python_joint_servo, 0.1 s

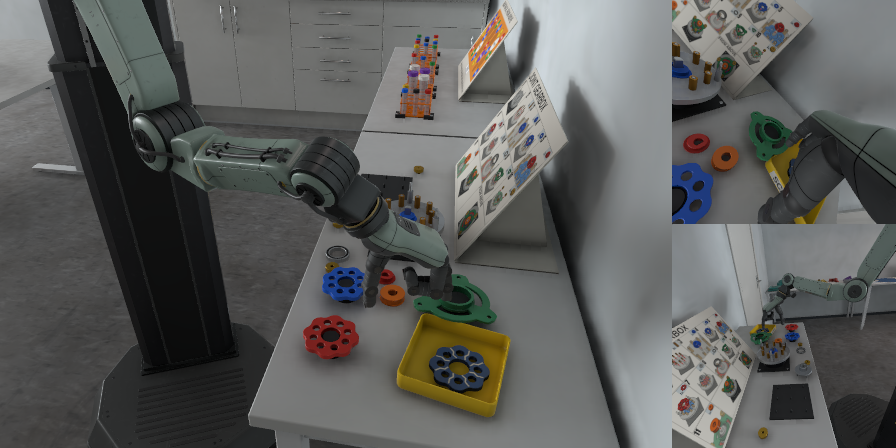R joints -36 18 85 26 -76 -45, 490 420 81, 1 1 -100, 16 99 1, 69, tips 19 -4 149, 19 116 150, 8 53 89, -13 49 79. Torso joints 730. Base. Camera 1046 167 603, -81 20 -54, 25 97 -2
arm.servo_j([-0.626, 0.313, 1.488, 0.452, -1.324, -0.785])
arm.gripper.move(0.069)
arm.move_thumb(0.019, -0.004, 0.149)
arm.move_index(0.019, 0.116, 0.150)
arm.move_middle(0.008, 0.053, 0.089)
arm.move_ring(-0.013, 0.049, 0.079)
torso.move(0.730)
base.move(0.000, 0.000, 0.000)

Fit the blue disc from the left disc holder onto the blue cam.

arm.servo_j([-0.649, 0.178, 1.677, 0.419, -1.358, -0.705])
arm.move_index(0.020, 0.115, 0.150)
arm.move_middle(0.008, 0.052, 0.089)
arm.move_ring(-0.014, 0.049, 0.079)
